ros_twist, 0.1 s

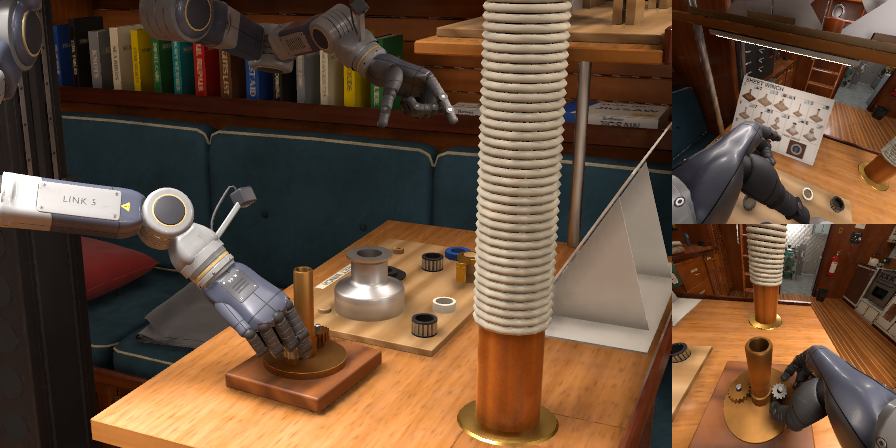R 513 -170 922, 19 44 -88, 92 -38 0, 20, tips 15 23 124, 15 71 125, 6 43 74, -10 41 66, -21 39 59. L 524 250 1155, 41 -58 -71, -82 -57 0, 72, tips 15 12 123, 15 -105 124, 6 -44 75, -10 -40 66, -22 -39 60. Base. Camera 1083 -1165 1440, -43 85 -29, 89 45 -1

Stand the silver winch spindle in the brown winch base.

right_twist: {linear: {x: -0.037, y: -0.090, z: 0.070}, angular: {x: 0.08, y: 0.04, z: -0.09}}
right_gripper: {position: 0.019}
right_thumb: {thumb_x: 0.000, thumb_y: 0.000, thumb_z: 0.000}
right_index: {index_x: 0.000, index_y: 0.000, index_z: 0.000}
right_middle: {middle_x: 0.000, middle_y: 0.000, middle_z: 0.000}
right_ring: {ring_x: 0.000, ring_y: 0.000, ring_z: 0.000}
right_little: {little_x: 0.000, little_y: 0.000, little_z: 0.000}
left_twist: {linear: {x: 0.015, y: 0.050, z: -0.061}, angular: {x: 0.00, y: 0.02, z: 0.17}}
left_gripper: {position: 0.061}
left_thumb: {thumb_x: 0.001, thumb_y: -0.087, thumb_z: 0.019}
left_index: {index_x: 0.000, index_y: 0.130, index_z: 0.010}
left_middle: {middle_x: 0.000, middle_y: 0.000, middle_z: 0.000}
left_ring: {ring_x: 0.000, ring_y: 0.000, ring_z: 0.000}
left_little: {little_x: 0.000, little_y: 0.000, little_z: 0.000}
cmd_vel: {linear: {x: 0.000, y: 0.000}, angular: {z: 0.00}}
